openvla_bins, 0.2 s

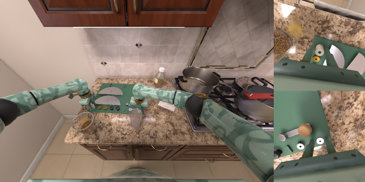R 15 143 671, 0 71 71, 98 12 -12, 36. L -329 112 677, 1 71 71, 1 -71 71, 40. Base. Head 0 45. Camera 595, 0 -71 -71

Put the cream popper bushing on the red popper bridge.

128 126 126 128 128 128 83 128 127 127 128 128 128 0 128 128 128 128 128
